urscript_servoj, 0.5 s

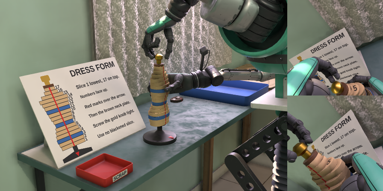R joints 21 35 -55 117 9 -15 108, 404 103 189, -2 99 -17, 100 2 -1, 51, tips 16 13 124, 21 78 125, 4 79 125, -13 78 122, -27 78 110. L joints 128 43 -110 132 74 -84 105, 408 93 300, -1 -2 -100, -96 -27 1, 34, tips 15 -22 124, 24 -71 125, 6 -71 126, -10 -40 66, -21 -39 60. Torso joints 280. Camera -295 1054 496, 60 -75 -27, -78 -62 -2
servoj([0.3657, 0.6056, -0.9590, 2.0367, 0.1567, -0.2542, 1.8925]) # right
rq_move(120) # right
set_thumb([0.016, 0.013, 0.124]) # right
set_index([0.021, 0.078, 0.125]) # right
set_middle([0.004, 0.079, 0.125]) # right
set_ring([-0.013, 0.078, 0.122]) # right
set_little([-0.027, 0.078, 0.110]) # right
servoj([2.2407, 0.7466, -1.9248, 2.3053, 1.2933, -1.4577, 1.8344]) # left
rq_move(164) # left
set_thumb([0.015, -0.022, 0.124]) # left
set_index([0.024, -0.071, 0.125]) # left
set_middle([0.006, -0.071, 0.126]) # left
set_ring([-0.010, -0.040, 0.066]) # left
set_little([-0.021, -0.039, 0.060]) # left
set_torso([0.280])

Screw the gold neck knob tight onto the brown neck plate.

servoj([0.3679, 0.6053, -0.9611, 2.0346, 0.1585, -0.2540, 1.8926]) # right
rq_move(158) # right
set_thumb([0.016, 0.034, 0.121]) # right
set_index([0.020, 0.068, 0.124]) # right
set_middle([0.005, 0.074, 0.124]) # right
set_ring([-0.012, 0.075, 0.122]) # right
set_little([-0.028, 0.078, 0.110]) # right
servoj([2.3037, 0.3439, -2.0392, 1.9184, 1.8101, -1.7704, 2.6772]) # left
